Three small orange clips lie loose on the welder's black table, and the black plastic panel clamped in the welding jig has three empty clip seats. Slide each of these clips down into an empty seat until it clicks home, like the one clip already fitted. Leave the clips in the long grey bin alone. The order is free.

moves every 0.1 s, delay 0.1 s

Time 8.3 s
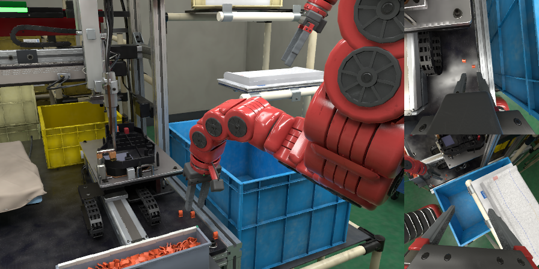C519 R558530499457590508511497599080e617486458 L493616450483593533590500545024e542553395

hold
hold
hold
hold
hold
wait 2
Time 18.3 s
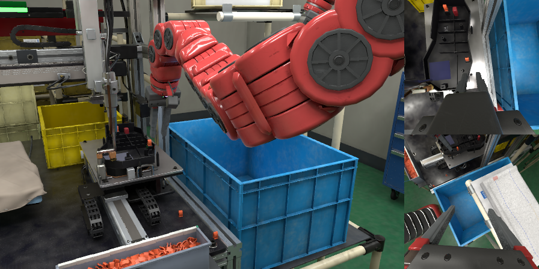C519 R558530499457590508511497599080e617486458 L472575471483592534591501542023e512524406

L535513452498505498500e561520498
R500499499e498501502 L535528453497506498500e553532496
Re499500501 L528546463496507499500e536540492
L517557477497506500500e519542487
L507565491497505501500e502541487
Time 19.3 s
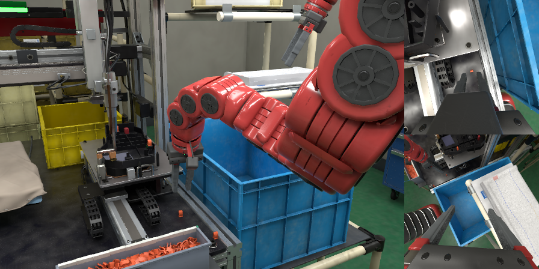C519 R558530499457590508512497599080e617486458 L485609454490594532595500531024e529549399

R500499499 L501517499
hold
hold
L500499500
hold
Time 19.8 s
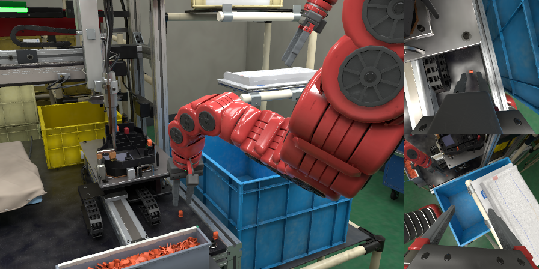C519 R558530499457590508511497599080e617486458 L485616454490594532595500531024e529551397

hold
R500498498
hold
L499498500
hold
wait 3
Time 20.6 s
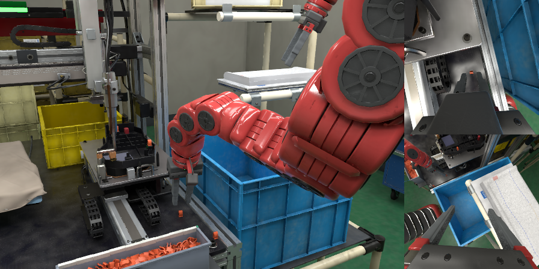C519 R558530499457590508511497599080e617486458 L485615454490594532595500531024e528551398

L499505501500500500497
L499511503
L498518503
L498521503
L498519501501500500500
L500515500
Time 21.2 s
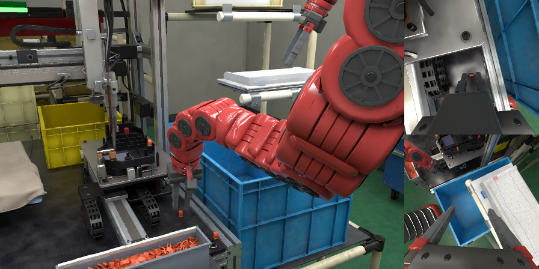C519 R558530499457590508511497599080e617486458 L484621456489594532595500531021e525554397

hold
hold
hold
L500499499500500500479
hold
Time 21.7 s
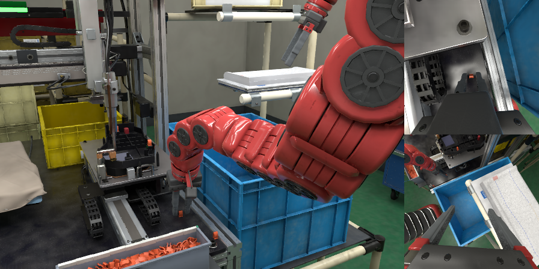C519 R558530499457590508511497599080e617486458 L484624456490594533595500531021e525556396

hold
hold
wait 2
L500492499
L500484499
L500471499
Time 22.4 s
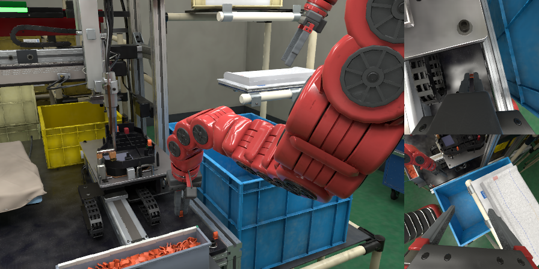C519 R558530499457590508511497599080e617486458 L484624456490594533595500531009e525555397

L501462498
L502451496500498500500
L502443493500496500500
L504438492499494500500
L503434492499493500500
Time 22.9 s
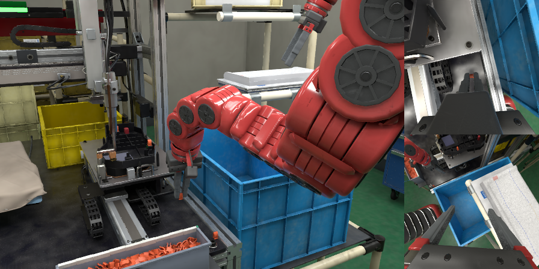C519 R558530499457590508511497599080e617486458 L484606454489594533594500533009e530546400

L501433494499492500500
L496434498500492500500
L484441508500493500500
L471451518500494500500
L459467527
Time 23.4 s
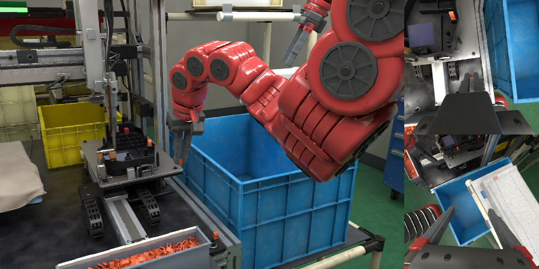C519 R558530499457590508511497599080e617486458 L484583454485594532591500542009e531535404

L455483532
L457497530
L465506524
L476511515
L487513507
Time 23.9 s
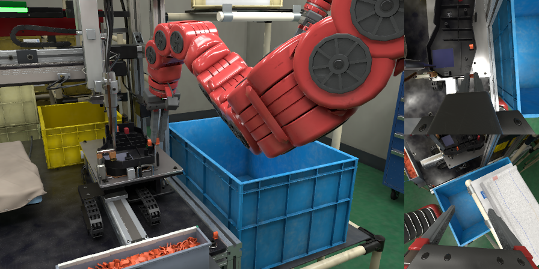C519 R558530499457590508511497599080e617486458 L468576466484594530589501545009e508526408

L495509503
R501499499
hold
hold
L500499498
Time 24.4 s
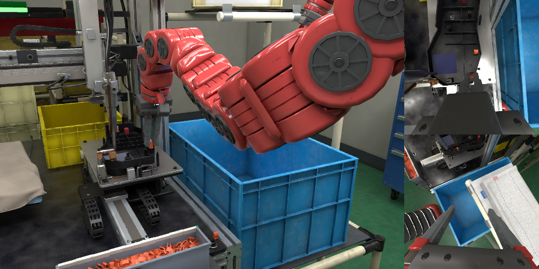C519 R558530499457590508511497599080e617486458 L464580468485594531589500545009e503527407

hold
L500500499
R500499498 L499501500
L499503500
L499504499
L500506498
L501506498
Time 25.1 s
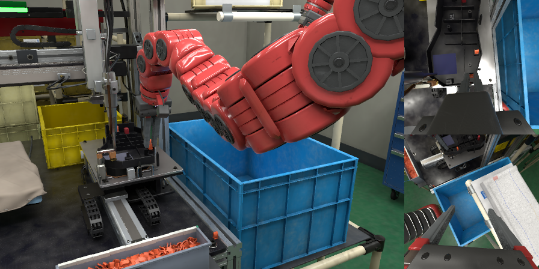C519 R558530499457590508511497599080e617486458 L464581468485594531589500545009e502528407

L501506499
L500506499500500500500
L500506499
L500506499
R500499499 L500508499
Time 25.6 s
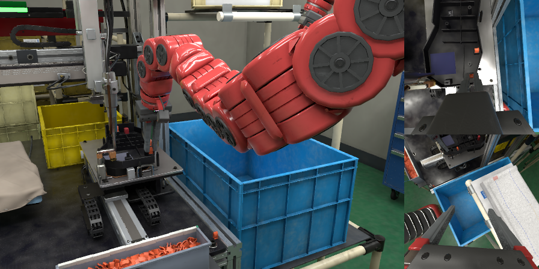C519 R558530499457590508511497599080e617486458 L464584468485594531589500545009e503529407

L500510499
L500512499
L499500500500500500500
L500500499499500499500
hold
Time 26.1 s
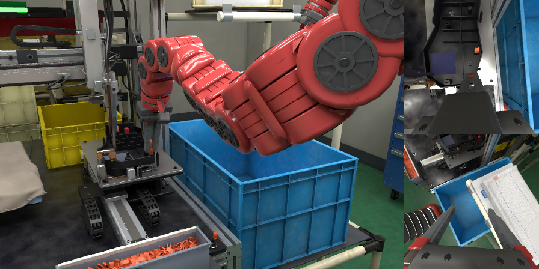C519 R558530499457590508511497599080e617486459 L464584468484593532589500545009e503530407

hold
hold
hold
L500499499
L500497499
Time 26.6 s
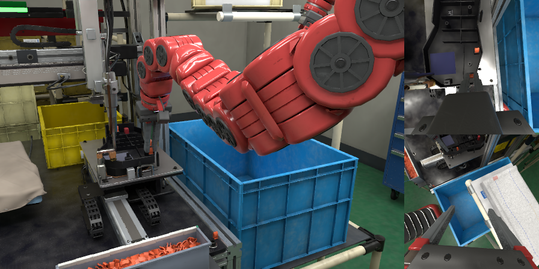C519 R558530499457590508511497599080e617486458 L464584468485594531589500545009e502529407

hold
hold
hold
L500497499500500500511
hold
hold
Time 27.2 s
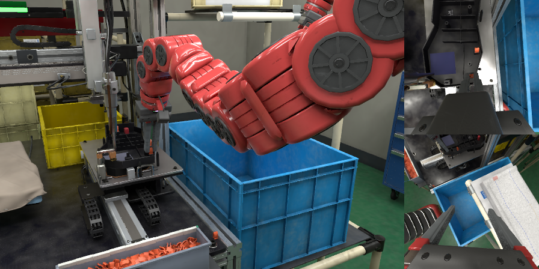C519 R558530499457590508511497599080e617486458 L464584468485594531589500545010e502529407

hold
L501495498
L502487497
L507480492
L516475484
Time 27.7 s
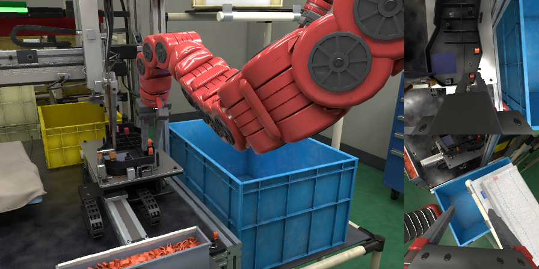C519 R558530499457590508511497599080e617486458 L464581468485594531589500545020e502528407

L528479474501500501500
L540486465e566505498
Re498501502 L549500458502500501504e578510494
Re498501502 L551512454502500501500e580515488
L550525453503500502500e577521481
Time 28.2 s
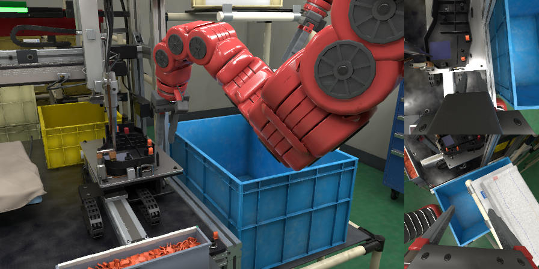C519 R558530499457590508511497599080e617486459 L479576455484592535590499544024e528530405

L548537454503500502500e569530473
L544545457503500503500e561538465
Re500498501 L541549461503500503500e553540460
L538551463502500503500e548538456
L538552465501500502500e541539453
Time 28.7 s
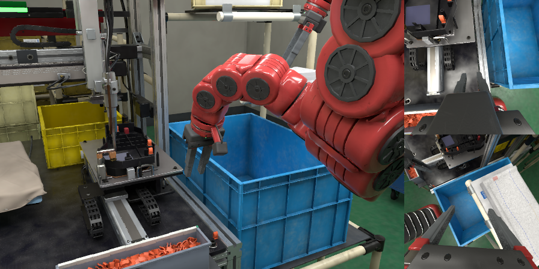C519 R558530499457590507511497599080e617486459 L497593439481590540590499544024e553544391

L533551468e533536455
L526548475500499501500e524531462
L517541483e514527470
L509533490e505523479
L505523494500500500500
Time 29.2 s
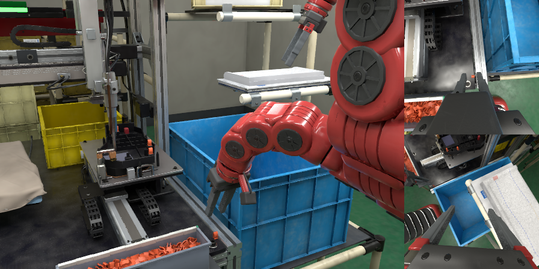C519 R558530499457590508511497599080e617486458 L507612430479589540589500545024e563556376

L503512497
L501504499
hold
hold
hold
L498505500500500500497
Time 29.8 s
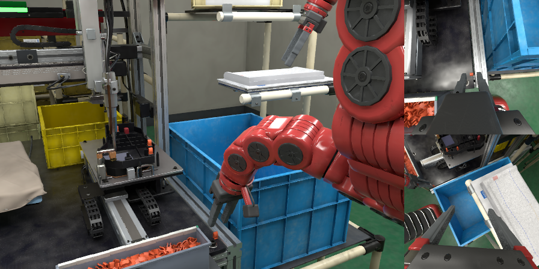C519 R558530499457590508511497599080e617486458 L508615429480589541589500545024e563558375

L497511502
L497518503
L497521502
L499520501
L499515500
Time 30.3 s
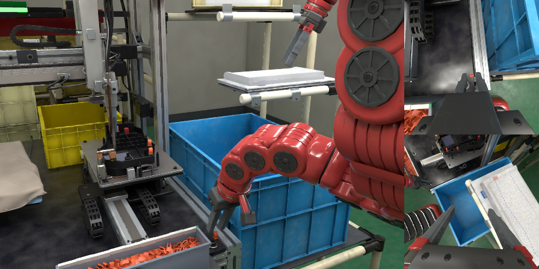C519 R558530499457590508511497599080e617486458 L507622431480589540589500545021e561561375

hold
L500503499
hold
L501499499500500500479
hold
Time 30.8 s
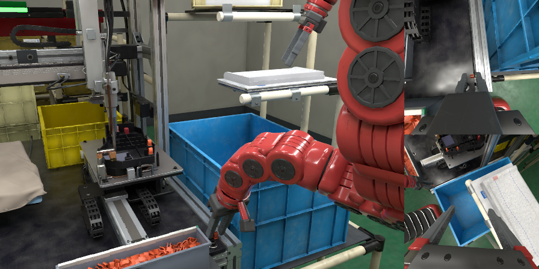C519 R558530499457590508511497599080e617486458 L506624431480589540589500545020e561562374

hold
hold
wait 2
L500492500
L499483500
L496470501
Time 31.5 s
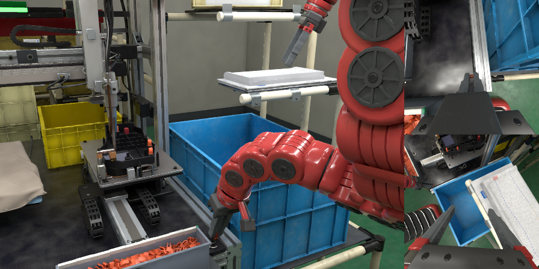C519 R558530499457590508511497599080e617486458 L507623431480589540589500545009e561561375

L490460503
L480452508
L472448513e473478532
L464445517e468469540
L460445518e466460544
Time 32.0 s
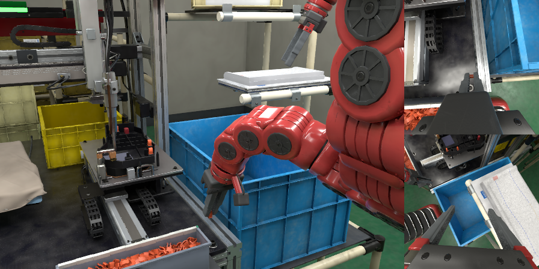C519 R558530499457590508511497599080e617486458 L500606434479589540589500545009e555554383

L459445519e464457542
L458444520e459460538
L456446519e453465532
L454450521
L450457523
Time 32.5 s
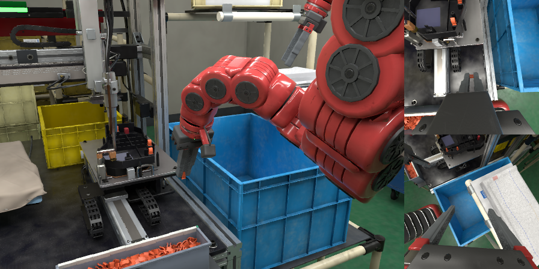C519 R558530499457590508511497599080e617486458 L484585443480589540589500545009e538539398

L445465525
L442477527
L442487527
L448498524
L457505520
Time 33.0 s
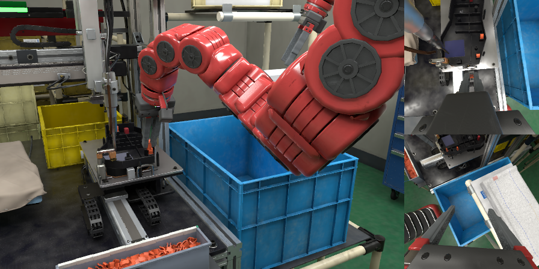C519 R558530499457590508511497599080e617486458 L461574454479590539589501545009e511530402

L471511513
L484514507
L494511503
hold
hold
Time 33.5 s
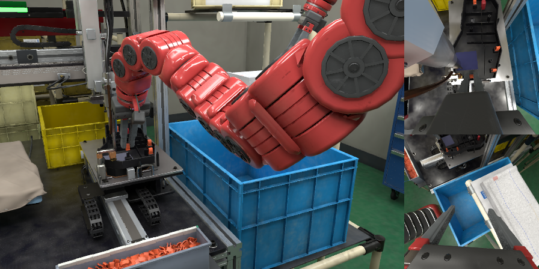C519 R558530499457590508511497599080e617486458 L451578458480589540589500545009e501531400

hold
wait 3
L501499500
hold
hold
L501499499
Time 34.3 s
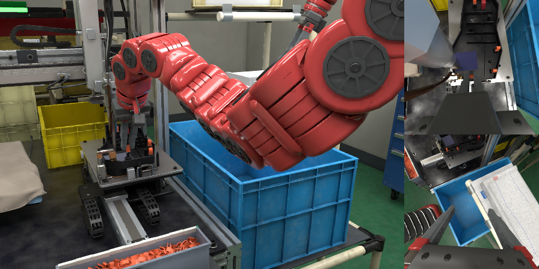C519 R558530499457590508511497599080e617486458 L451578459480589540589500545009e501531400

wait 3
L500500499
L500502499
L500505499
L500506498
L500506498
L500506499
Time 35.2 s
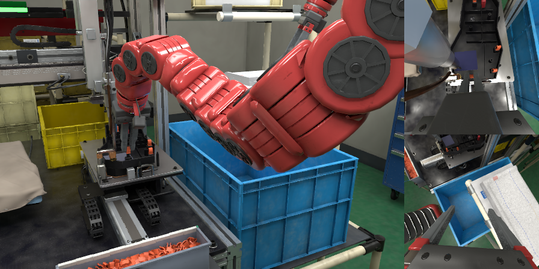C519 R558530499457590508511497599080e617486458 L451580458480589540589500545009e501533399

L500506499
L500507499
L501507499
L501508499
L501510499
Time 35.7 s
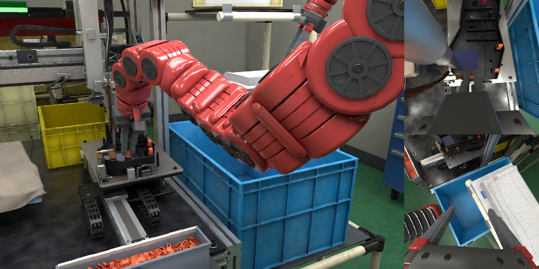C519 R558530499457590508511497599080e617486458 L451582458479589541589500545009e502534399

L501513499
L500500500499500499500
hold
hold
hold
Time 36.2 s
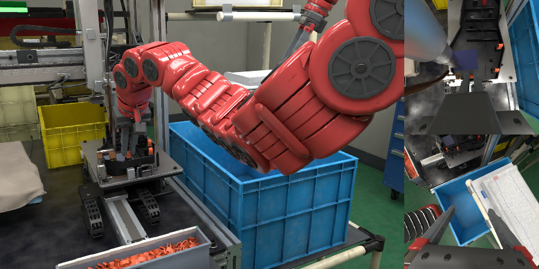C519 R558530499457590508511497599080e617486459 L451582458479589541589500545009e501534399

hold
hold
L501498499
L501497499
hold
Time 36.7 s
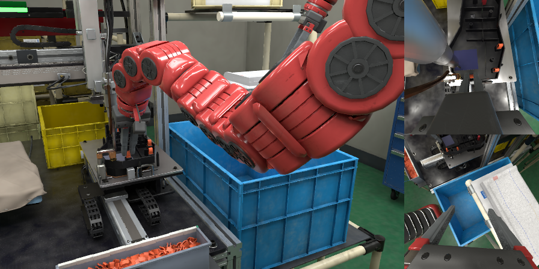C519 R558530499457590508511497599080e617486458 L451582458479589541589500545009e501534399

L501497499500501500500
hold
hold
hold
L501499499
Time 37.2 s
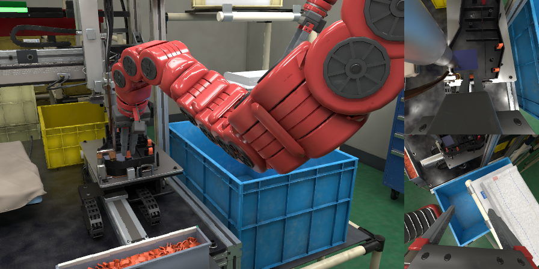C519 R558530499457590508511497599080e617486458 L451582458480589540590500544009e501534399

hold
hold
hold
L501499499500500500511
hold
hold
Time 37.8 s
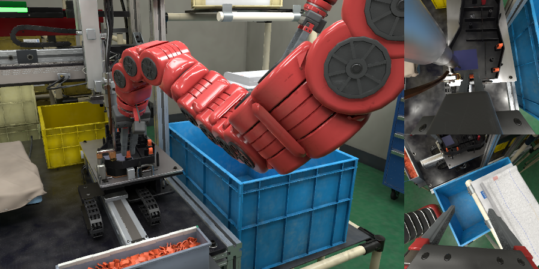C519 R558530499457590508511497599080e617486458 L451582458480589541590500544020e502534399

hold
L500496498
L500489497
L502480495
L505473489
L510469481
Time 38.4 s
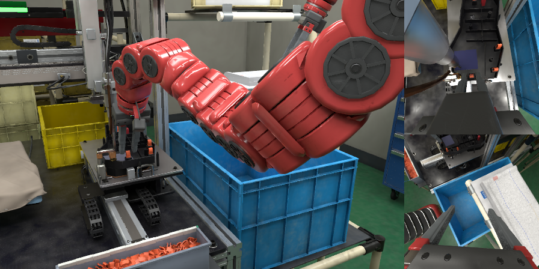C519 R558530499457590508511497599080e617486458 L451578458479589541590500545020e502532400

L516469469
L519470460500500500504e530487502
Re498500502 L523473455e533486502
Re498500503 L523476455e533480502
L521480460e531476502
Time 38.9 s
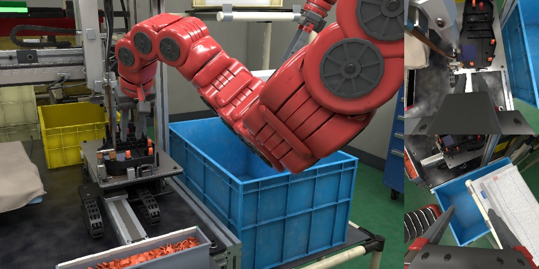C519 R558530499457590508511497599080e617486458 L458566445479588542590500544024e514527400

L518485466e525475501
L514489474e519480501
L510492481e512485500
hold
hold
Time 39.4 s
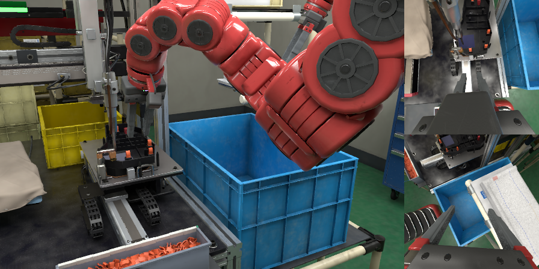C519 R558530499457590508511497599080e616486458 L464561433479589542590500544024e522519400

hold
hold
hold
hold
L500499498
